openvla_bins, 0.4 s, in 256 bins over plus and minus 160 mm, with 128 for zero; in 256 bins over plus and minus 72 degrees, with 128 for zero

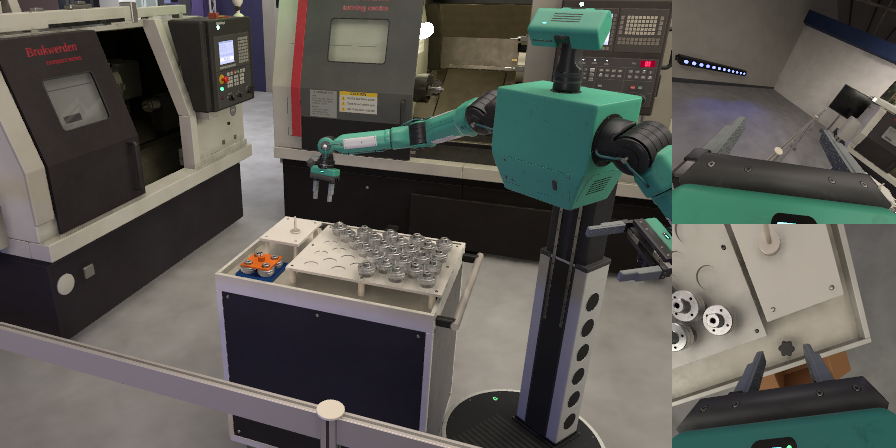R -54 -107 2329, -11 97 24, -86 -21 46, 56. L 510 53 1089, -99 12 -10, -15 -65 75, 110. Base. Camera 973, 0 -92 -39

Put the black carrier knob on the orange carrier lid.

140 171 165 141 108 113 129 128 128 128 128 128 128 255 128 128 128
